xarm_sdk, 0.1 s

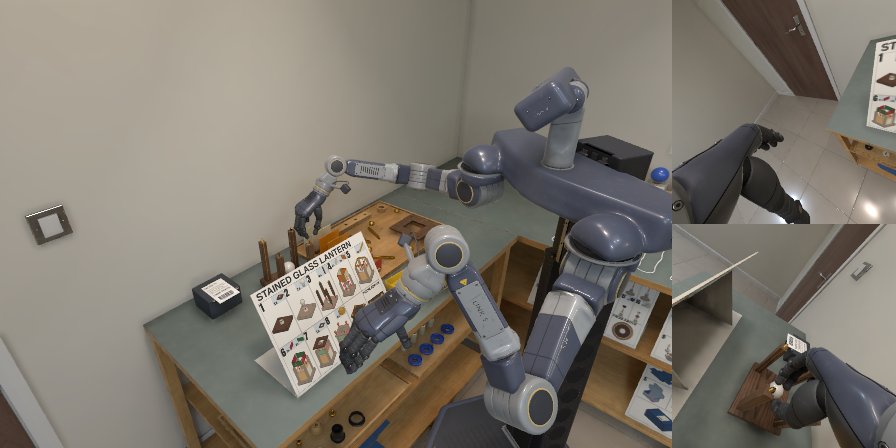R 523 -475 223, 3 1 -100, 95 30 3, 19, tips 15 30 124, 24 64 125, 6 64 125, -10 40 64, -21 39 58. L 535 210 362, 0 0 -100, -100 0 0, 96, tips 15 12 123, 21 -106 124, 4 -106 125, -13 -107 122, -28 -104 102. Base. Camera 733 759 963, -20 -84 -49, -96 26 -4
right.set_servo_cartesian([522.8, -474.7, 223.2, 178.3, -0.1, 107.5])
right.set_gripper_position(172)
right.move_thumb(15.2, 29.8, 124.3)
right.move_index(24.0, 64.1, 125.5)
right.move_middle(6.5, 64.3, 125.1)
right.move_ring(-9.7, 40.1, 64.4)
right.move_little(-21.2, 39.0, 58.1)
left.set_servo_cartesian([535.1, 209.7, 362.0, 179.9, 0.0, -90.0])
left.set_gripper_position(850)
left.move_thumb(15.0, 12.0, 123.1)
left.move_index(21.1, -105.7, 124.2)
left.move_middle(4.0, -106.2, 125.3)
left.move_ring(-12.5, -106.9, 121.6)
left.move_little(-28.1, -104.4, 102.2)
base.move(0.0, 0.0, 0.0)

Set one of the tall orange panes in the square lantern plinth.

right.set_servo_cartesian([504.9, -494.9, 230.2, 178.6, -0.6, 95.5])
right.set_gripper_position(141)
right.move_thumb(15.2, 32.8, 124.3)
right.move_index(24.0, 62.1, 125.5)
right.move_middle(6.5, 64.1, 125.3)
right.move_ring(-9.8, 40.6, 65.3)
right.move_little(-20.9, 38.9, 59.7)
left.set_servo_cartesian([534.8, 209.5, 362.2, 179.9, 0.1, -90.0])
base.move(0.1, -0.1, 0.0)
